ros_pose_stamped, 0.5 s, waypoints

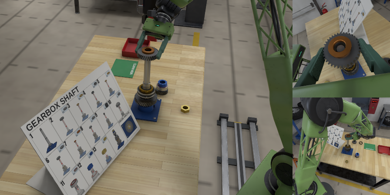R 679 54 1149, -23 81 -55, 96 27 0, 77. Base. Camera -21 924 1772, 50 -63 -60, -76 -65 4
pose: {position: {x: 0.6794, y: 0.0536, z: 1.1487}, orientation: {x: -0.531, y: -0.701, z: -0.287, w: 0.379}}
gripper: {position: 0.0770}
base: {forward: 0.0000, left: 0.0000, turn_left: 0.000}

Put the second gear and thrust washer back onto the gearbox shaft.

pose: {position: {x: 0.6793, y: 0.0526, z: 1.0639}, orientation: {x: -0.530, y: -0.701, z: -0.288, w: 0.381}}
gripper: {position: 0.0671}
